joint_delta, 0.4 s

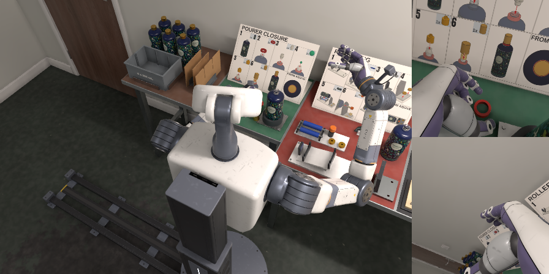R joints 45 27 -3 103 -101 57 -106, 614 -157 1262, 8 99 13, 100 -7 -5, 96, tips 15 -12 123, 21 106 124, 4 106 125, -13 107 122, -28 104 102. L joints 26 20 -21 93 18 -56 68, 676 154 858, 34 -59 -73, -87 -50 0, 30, tips 15 -16 125, 15 -77 125, 6 -44 74, -10 -40 66, -22 -39 59. Torso joints 679. Base. Camera -427 -269 2012, 52 36 -78, 50 -86 -6

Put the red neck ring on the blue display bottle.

R500500500501500500500500 L506483493415500572478499t500500500i500501500r500500500l500500500
